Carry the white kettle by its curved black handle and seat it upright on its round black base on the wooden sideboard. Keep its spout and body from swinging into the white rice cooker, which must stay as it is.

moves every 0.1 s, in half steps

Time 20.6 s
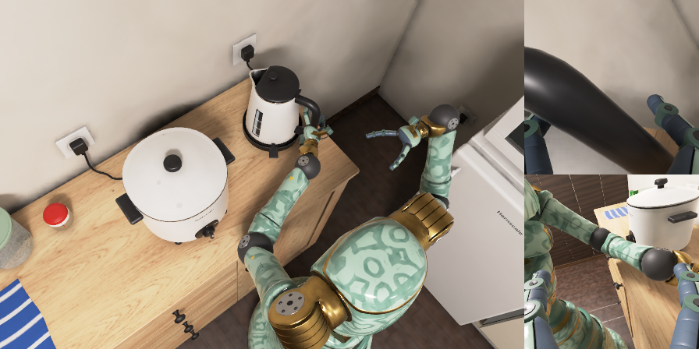C564 R583724375411516457459511590083t500450596i500549597e628768357 L552752421519500598571569486051t500531596i500469597e510760325

L499496497499500490500
hold
hold
Lt500503500i500498500
Lt500513500i500486500
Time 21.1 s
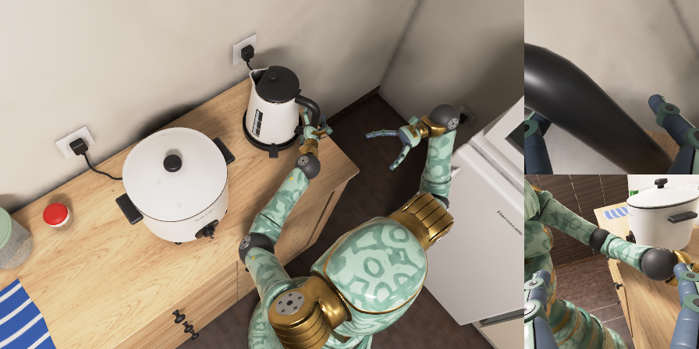C564 R583724375411516457459511590083t500450596i500549597e628768358 L552752421519500598573567486055t500533596i500468597e511761325

Lt500513500
hold
Lt500504500
hold
hold
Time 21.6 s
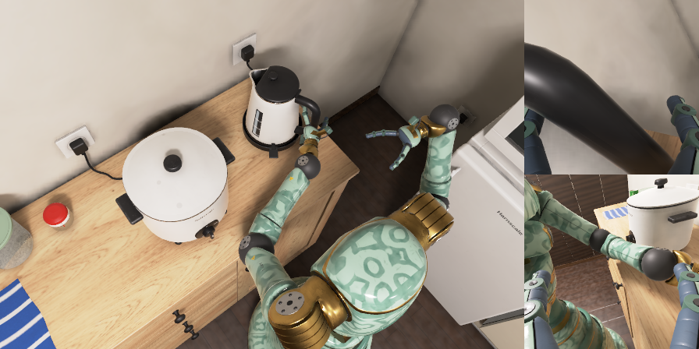C564 R583724375411516457459511590083t500450596i500549597e628768358 L552752421519500598573567486079t500546596i500455597e511761325

hold
hold
L500498493
L498498487
L494498475
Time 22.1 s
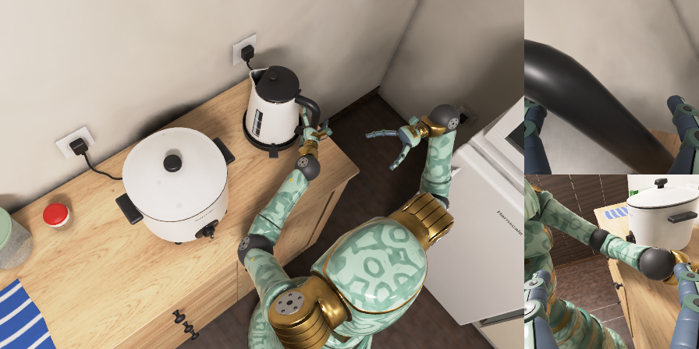C564 R583724375411516457459511590083t500450596i500549597e628768358 L552752419519500598573567486080t500546596i500455597e510761325

L490498463
L485498451
L481498442e462510466
L479492431497500501500e451506461
L474486419495500501500e445502455
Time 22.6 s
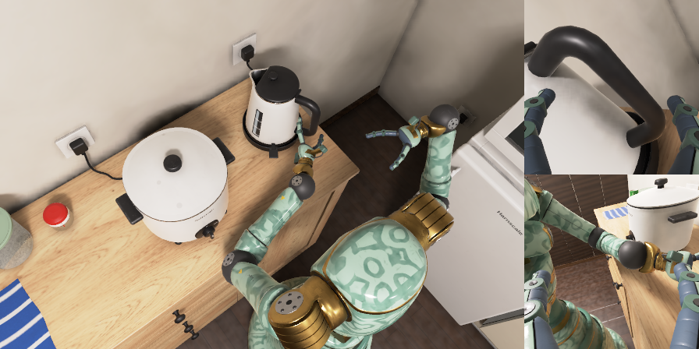C564 R583724375411516457459511590083t500450596i500549597e628768357 L547751404519501598573567485080t500546596i500455597e501765316

L475476422492500502500e446492462
L480468436490500501500e452480478
L488470455490500501500
L490476470492500502500
L494484482495500501500
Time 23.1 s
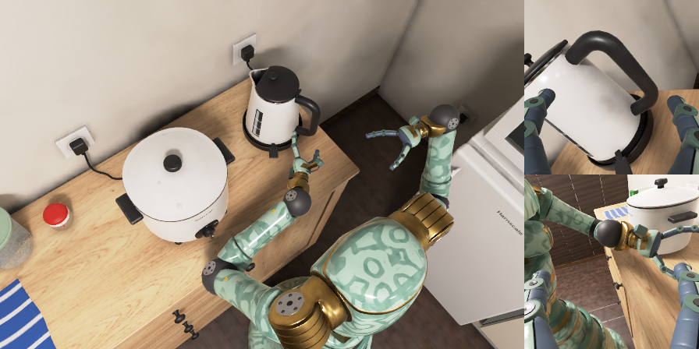C564 R583724375411516457459511590083t500450596i500549597e628768357 L542745391519510598572567479080t500546596i500455597e490761310

hold
hold
hold
hold
hold
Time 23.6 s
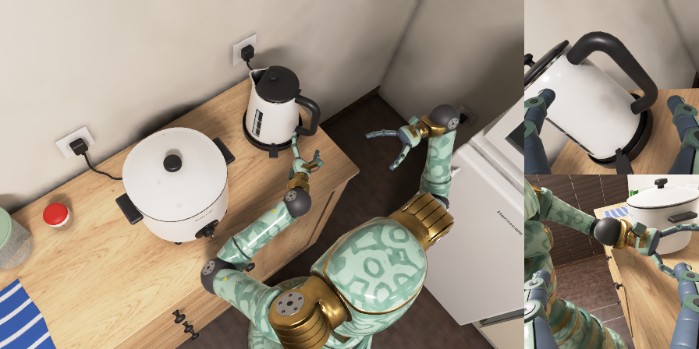C564 R583724375411516457459511590083t500450596i500549597e628768357 L542745391519511598572567479080t500546596i500455597e489760310

hold
hold
hold
hold
hold
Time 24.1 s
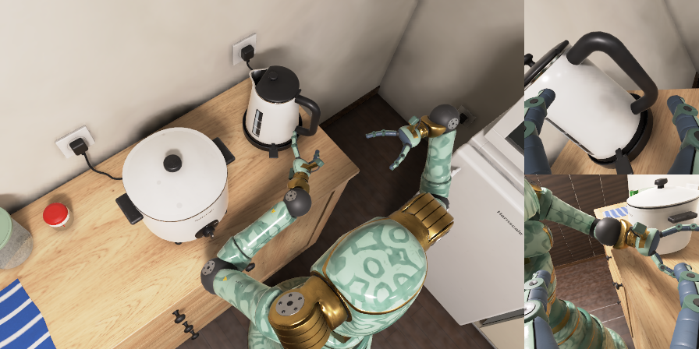C564 R583724375411516457459511590083t500450596i500549597e628768357 L542745391519510598572567479080t500546596i500455597e489760310

done
